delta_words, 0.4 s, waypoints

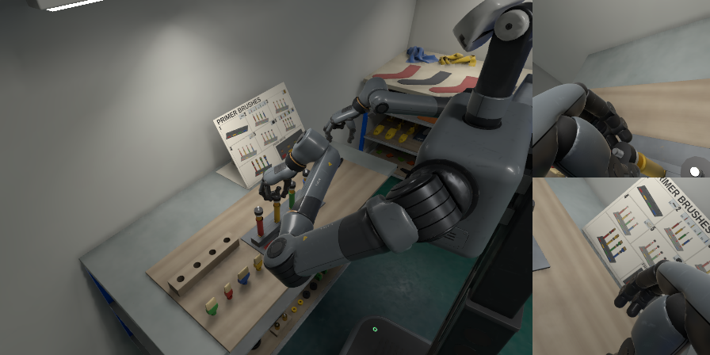R 238 702 1088, 0 100 1, -96 0 27, 55, tips 16 10 124, 27 82 124, 6 82 124, -13 40 67. L -8 718 804, 1 100 1, 100 -1 4, 24, tips 17 -25 123, 25 -65 125, 6 -66 125, -13 -40 67. Camera 875, -4 63 78, 100 6 0

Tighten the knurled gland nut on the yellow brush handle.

R near 1 tipaway 0 close 1t500501500i500500500m500500500r500500500 L left 1 near 1 cw 34 close 18t501491498i500505498m500505498r500500497
